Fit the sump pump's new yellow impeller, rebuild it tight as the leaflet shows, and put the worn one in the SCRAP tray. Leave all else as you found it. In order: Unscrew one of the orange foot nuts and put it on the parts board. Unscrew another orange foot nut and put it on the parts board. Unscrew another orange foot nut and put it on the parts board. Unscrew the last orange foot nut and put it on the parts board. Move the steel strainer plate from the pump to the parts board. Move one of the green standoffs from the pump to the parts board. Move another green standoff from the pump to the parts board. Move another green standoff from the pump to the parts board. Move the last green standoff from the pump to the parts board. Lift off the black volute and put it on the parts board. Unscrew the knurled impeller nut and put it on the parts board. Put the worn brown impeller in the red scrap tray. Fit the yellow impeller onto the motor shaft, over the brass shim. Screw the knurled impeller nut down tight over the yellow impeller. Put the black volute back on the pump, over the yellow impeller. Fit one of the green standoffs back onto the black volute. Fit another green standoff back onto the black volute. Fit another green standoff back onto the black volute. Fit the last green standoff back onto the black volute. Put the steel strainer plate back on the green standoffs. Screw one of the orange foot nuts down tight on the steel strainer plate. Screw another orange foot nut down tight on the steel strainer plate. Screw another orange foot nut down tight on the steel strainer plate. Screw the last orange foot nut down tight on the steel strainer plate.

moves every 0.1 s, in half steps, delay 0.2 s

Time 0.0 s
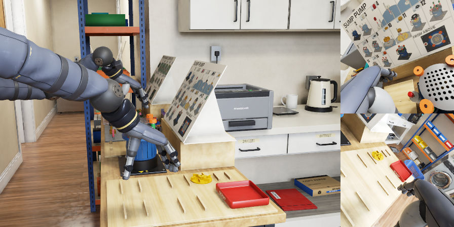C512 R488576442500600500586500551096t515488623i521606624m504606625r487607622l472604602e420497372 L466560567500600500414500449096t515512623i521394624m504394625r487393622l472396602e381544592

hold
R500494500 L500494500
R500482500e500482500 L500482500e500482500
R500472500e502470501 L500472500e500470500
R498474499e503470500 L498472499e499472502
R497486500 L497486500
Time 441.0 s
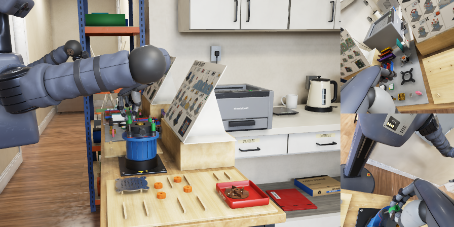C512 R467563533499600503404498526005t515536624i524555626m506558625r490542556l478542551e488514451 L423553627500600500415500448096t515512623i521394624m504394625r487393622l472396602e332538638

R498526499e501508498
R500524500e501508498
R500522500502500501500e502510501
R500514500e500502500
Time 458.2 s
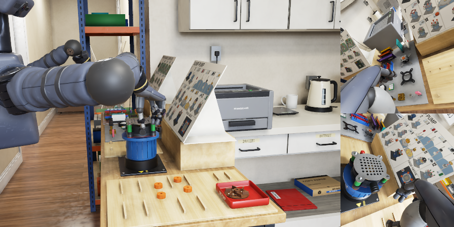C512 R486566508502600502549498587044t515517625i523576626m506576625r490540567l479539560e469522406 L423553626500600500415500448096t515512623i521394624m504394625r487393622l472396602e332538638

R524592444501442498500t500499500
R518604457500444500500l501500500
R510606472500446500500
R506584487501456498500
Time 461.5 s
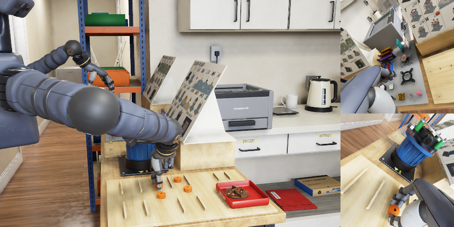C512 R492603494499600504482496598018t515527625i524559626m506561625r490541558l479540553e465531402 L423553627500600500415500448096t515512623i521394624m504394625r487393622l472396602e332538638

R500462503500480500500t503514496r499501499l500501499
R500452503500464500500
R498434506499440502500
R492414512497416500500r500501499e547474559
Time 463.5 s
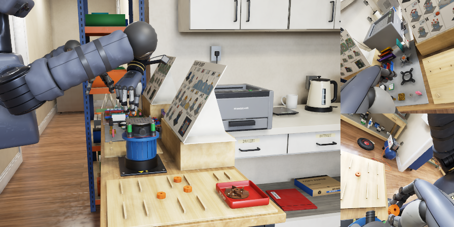C512 R469556530499600496475496403018t515527625i525559626m506561625r490543556l478541551e481497482 L423553627500600500415500448096t515512623i521394624m504394625r487393622l472396602e332538638

R491520511500462500500e493498520
R499518502500474500500e499506510
R501512498500486500500e500506503
Rt503514496
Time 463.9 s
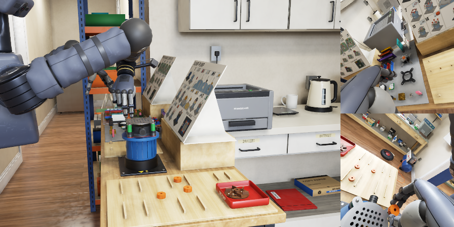C512 R467560533500600496504496400018t515527625i525559626m506561625r490543556l478541551e479496487 L423553627500600500415500448096t515512623i521394624m504394625r487393622l472396602e332538638

hold
hold
hold
R500502497502500501500
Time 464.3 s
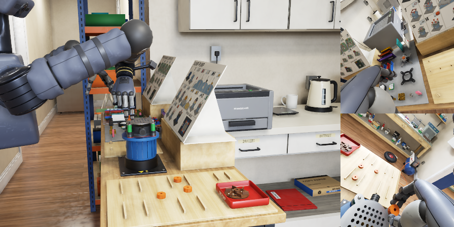C512 R467561533500600496506496400018t516527624i525559626m506561625r490543556l478541551e479496487 L423553627500600500415500448096t515512623i521394624m504394625r487393622l472396602e333538638

R500504497
R498506499
R500508500
R500508500
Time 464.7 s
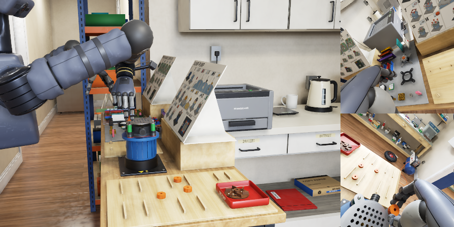C512 R467562533500600497506497400018t516527624i525559626m506561625r490543556l478541551e479496487 L423553627500600500415500448096t515512623i521394624m504394625r487393622l472396602e333538638

R500506500
R498506499
R500508500
hold
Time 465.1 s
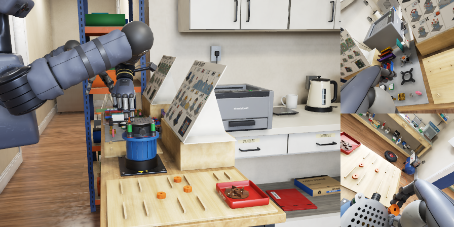C512 R466563533500600497506497400018t516527624i525559626m506561625r490543556l478541551e479497487 L423553627500600500415500448096t515512623i521394624m504394625r487393622l472396602e332538638

hold
hold
hold
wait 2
R500506500
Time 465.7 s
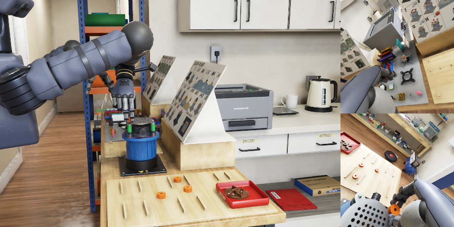C512 R467563533500600497506497400018t516527624i525559626m506561625r490543556l478541551e479497487 L423553627500600500415500448096t515512623i521394624m504394625r487393622l472396602e332538638

hold
R498506499
hold
R500506497
hold
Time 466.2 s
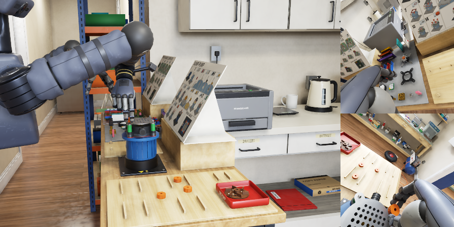C512 R466563533500600497506497400018t516527624i525559626m506561625r490543556l478541551e479497487 L423553627500600500415500448096t515512623i521394624m504394625r487393622l472396602e332538638

R501506498
R503506500
hold
R502506501
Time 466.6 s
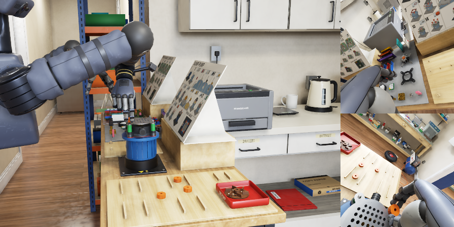C512 R467563533500600497506497400018t516527624i525559626m506560625r490543556l478541551e480497487 L423553627500600500415500448096t515512623i521394624m504394625r487393622l472396602e332538638

hold
R500506503
R499506502m500497499
hold
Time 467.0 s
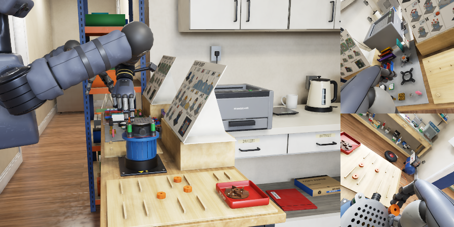C512 R467563533500600497506497400018t516527624i525559626m506560625r490543556l478541551e479497487 L423553627500600500415500448096t515512623i521394624m504394625r487393622l472396602e333538638

R498506499
R497506497
R498506496
R501506496
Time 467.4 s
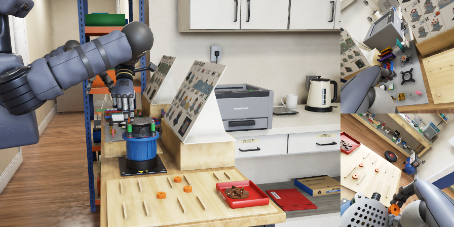C512 R466563533500600497506497400018t516527624i525559626m506561625r490543556l478541551e479497487 L423553627500600500415500448096t515512623i521394624m504394625r487393622l472396602e333538638

R503506497
R504506498
R503506500500500500500
R500506500
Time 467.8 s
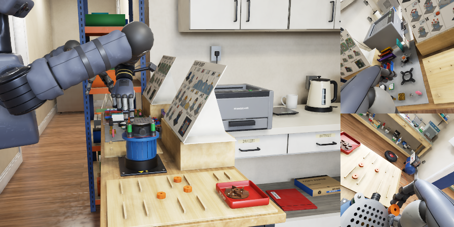C512 R467563533500600497506497400018t516527624i525559626m506561625r490543556l478541551e480498487 L423553627500600500415500448096t515512623i521394624m504394625r487393622l472396602e332538638

hold
hold
R502506501
hold
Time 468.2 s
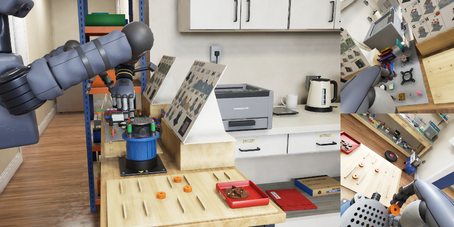C512 R466563533500600497506497400018t516527624i525559626m506561625r490543556l478541551e480498487 L423553627500600500415500448096t515512623i521394624m504394625r487393622l472396602e332538638

R502506501
hold
R499506502
hold
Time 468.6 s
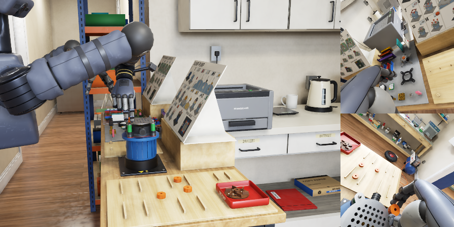C512 R467563533500600497506497400018t516527624i525559626m506561625r490543556l478541551e480498487 L423553627500600500415500448096t515512623i521394624m504394625r487393622l472396602e333538638

R498506499
Rt501514497i497490497
R500506497
R503506497
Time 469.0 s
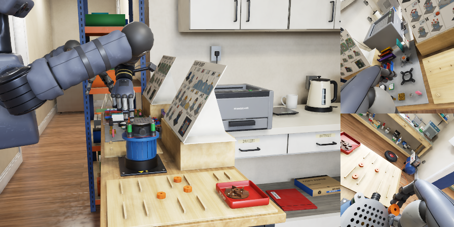C512 R466563533500600497506497400018t516527624i524559626m506561625r490543556l478541551e480498487 L423553627500600500415500448096t515512623i521394624m504394625r487393622l472396602e333538638

hold
R504506498
R504506501
hold
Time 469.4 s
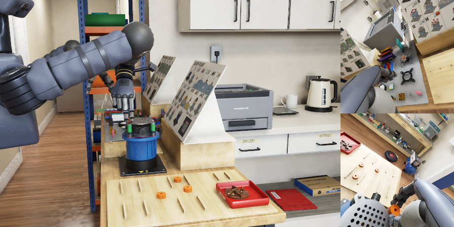C512 R467563533500600497506497400018t515527624i524559626m506561625r490543556l478541551e480498487 L423553627500600500415500448096t515512623i521394624m504394625r487393622l472396602e332538638

R500506503
R499506504e498496506
R497506503
R496506502
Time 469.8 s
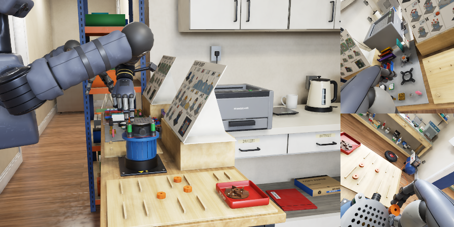C512 R467563533500600497506497400018t515527624i524559626m506561625r490543556l478541551e479497487 L423553627500600500415500448096t515512623i521394624m504394625r487393622l472396602e332538638

R496506499
R497506497
R500506494
R501506493
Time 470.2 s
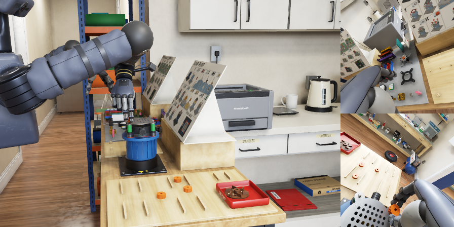C512 R466563533500600497506497400018t515527624i524559626m506561625r490543556l478541551e479497487 L423553627500600500415500448096t515512623i521394624m504394625r487393622l472396602e332538638

R504506495
R507506498
R504506501t504515496
R500506503
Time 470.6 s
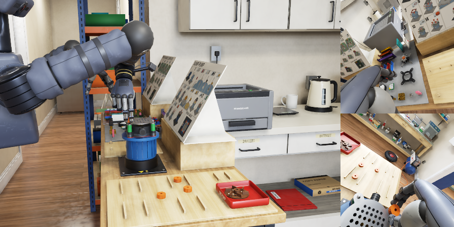C512 R467563533500600497506497400018t514527624i524559626m506561625r490543556l478541551e480497487 L423553627500600500415500448096t515512623i521394624m504394625r487393622l472396602e332538638

hold
hold
R502494501
R502484501
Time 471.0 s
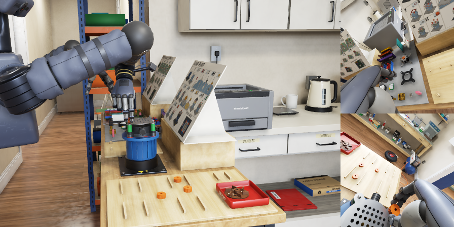C512 R466563533500600497506497400018t515528624i524559626m506561625r490543556l478541551e480497487 L423553627500600500415500448096t515512623i521394624m504394625r487393622l472396602e332538638

R500486500
hold
hold
hold
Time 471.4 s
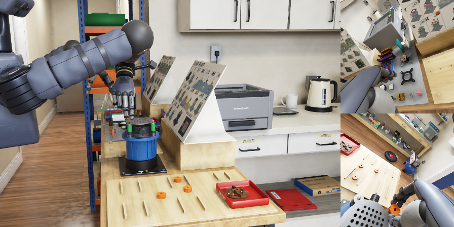C512 R467561533500600497506497400018t516527624i524560626m506561625r490543556l478541551e479496487 L423553627500600500415500448096t515512623i521394624m504394625r487393622l472396602e332538638

R500502500498500499500
R501504498500498497500
R500508500500498497500t501514496m500496499
R500508500
R500508500
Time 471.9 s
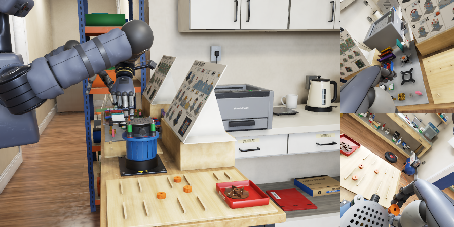C512 R467561533501600497507496400018t516527624i524560626m506561625r490543556l478541551e479496487 L423553627500600500415500448096t515512623i521394624m504394625r487393622l472396602e332538638

R500508500
R500508500
R500506500
R498504499e497496500
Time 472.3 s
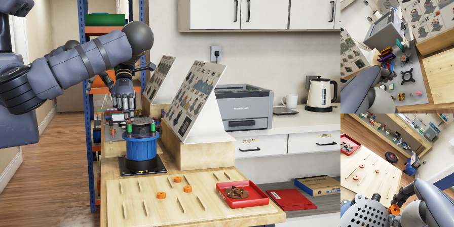C512 R467563533502600496507496400018t515528624i524560626m507561626r490543556l478541551e480497488 L423553627500600500415500448096t515512623i521394624m504394625r487393622l472396602e332538638

hold
R498500499
hold
R498500499500508500500
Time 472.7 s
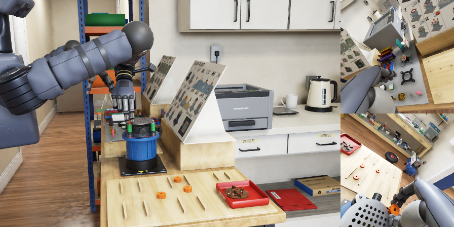C512 R467564533502600496507496400018t516527624i524560626m507561625r490543556l478541551e479497488 L423553627500600500415500448096t515512623i521394624m504394625r487393622l472396602e332538638

R499502502500546500500
R499502502502588501500e509510487
R500502503502606501500
R500502503502608501500e516508459
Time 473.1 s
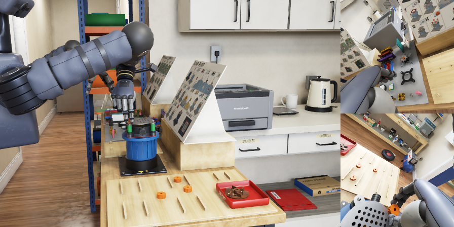C512 R467564533501600496483496402018t516528624i524560626m507561625r490543556l478541551e480498486 L423553627500600500415500448096t515512623i521394624m504394625r487393622l472396602e332538638

R500502503502608501500
R500502503502610501500e520506427
R500502503502610501500e525528409
R502502501503608500500e524542394
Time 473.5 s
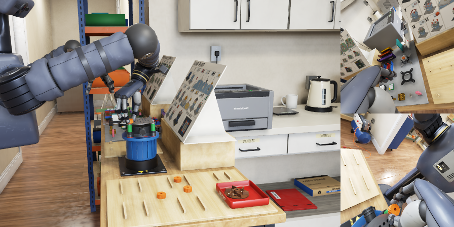C512 R467564533498600497416496446018t515528624i524560626m507562626r490543556l478541551e484500474 L423553627500600500415500448096t515512623i521394624m504394625r487393622l472396602e332538638

R502502501503608500500e515540387
R502502501503610500500
R503502500503610500500e484490392
R503502500503608500500
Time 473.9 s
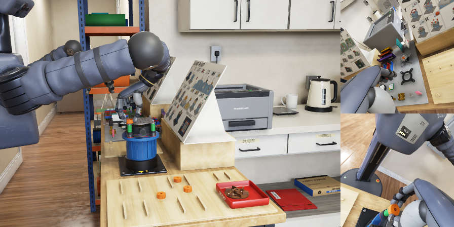C512 R466564533496600500403497525018t515528624i524560626m507561626r490543556l478541551e487507451 L423553627500600500415500448096t515512623i521394624m504394625r487393622l472396602e332538638

R502502501501602498500e468466423
R501502498501594498500e460444445
R501502498503576500500
R500500500503556500500 L502500501
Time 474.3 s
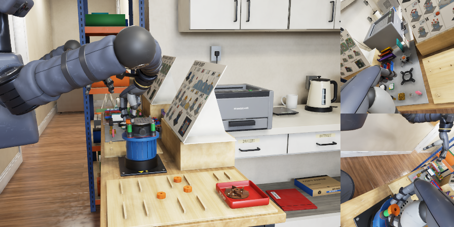C512 R466564534498600503450497587018t515528624i524560626m507562626r490543556l478541551e479498435 L423553627500600500415500448096t515512623i521394624m504394625r487393622l472396602e332538638

R500502500500542500500e467434508
R500502500498538499500
R500502500498538499500e456420533
R501502498497540500500e465442526
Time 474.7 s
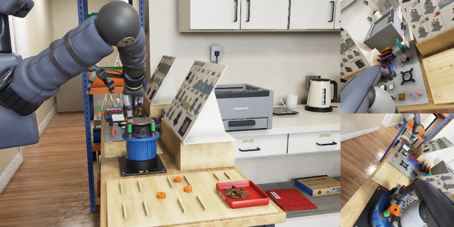C512 R467564534500600505493495600018t515528624i524560626m507562626r490543556l478541551e472484436 L423553627500600500415500448096t515512623i521394624m504394625r487393622l472396602e333538638

R500502497499540502500t504514497m499495498e480468517
R500502497500542500500e495490509 L501500498
R500502497500542500500e510510503
R500502500500542500500e521524502
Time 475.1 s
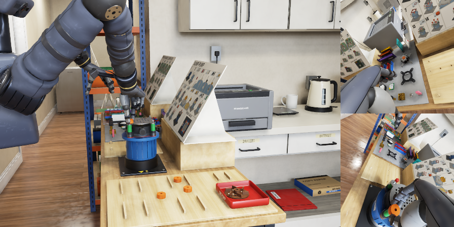C512 R466564534500600504519496598018t514528624i524560626m506562626r490543556l478541551e467476439 L423553627500600500415500448096t515512623i521394624m504394625r487393622l472396602e332538638

R500502500500544500500e525530508
R500502497500564500500e531532529
R498502499499590502500e524510570
R500502500499604502500
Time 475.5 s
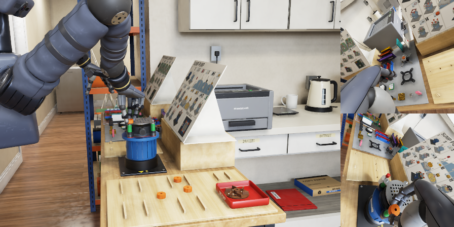C512 R467564534502600504551496586018t515528624i524560627m506562626r490543556l478541551e472481442 L423553627500600500415500448096t515512623i521394624m504394625r487393622l472396602e332538638

R497502500497608500500e481460631
R497502500497610500500
R498502499497610500500e468478622
R498502499497610500500
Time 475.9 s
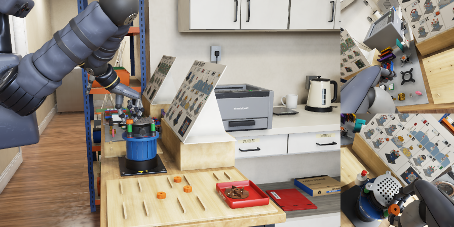C512 R467564534503600502597496526018t515528624i524560627m506562626r490543556l478541551e470475467 L423553627500600500415500448096t515512623i521394624m504394625r487393622l472396602e333538638

R497502500497610500500e497524587
R497502500499610502500
R497504500499608502500e496522557
R496502502499576502500
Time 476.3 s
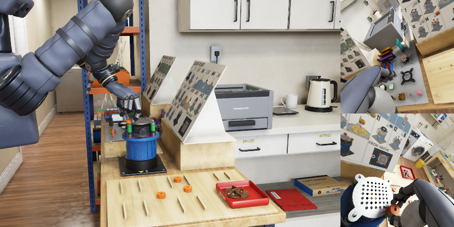C512 R467564534504600499584496446018t515528624i524560627m506562626r490543556l478541551e468478485 L423553627500600500415500448096t515512623i521394624m504394625r487393622l472396602e332538638

R496502502499532502500
hold
hold
R496502502499498504500t503511497
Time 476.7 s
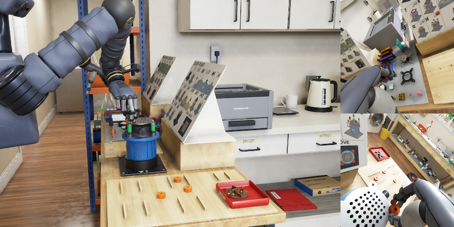C512 R467564533504600497553495415018t515528624i524560627m506562626r490543556l478541551e467479490 L423553627500600500415500448096t515512623i521394624m504394625r487393622l472396602e332538638

R496502502499494504500t501505499i499495499m500497499
R497502500500476503500t500499500i500501500m500501500e496492492
R497502500500452503500t500498500i500502500m500502500
R497502500499422502500t500497500i500503500m500503500
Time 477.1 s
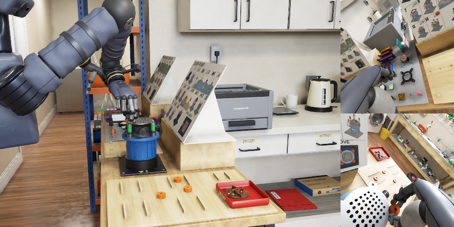C512 R467564533503600497556496417019t515528624i524561627m506562626r490543556l478541551e467478489 L423553627500600500415500448096t515512623i521394624m504394625r487393622l472396602e332538638

R497500500500400500500t500496500i499503500m500504500
R498498499500390500500t500495500i499509499m500506500r500498502l500499502e518490423
R500498497500388500500t500499500i500507499m500504500r500498506l500499503
R500500497500388500500i500504499l501497504e529514388
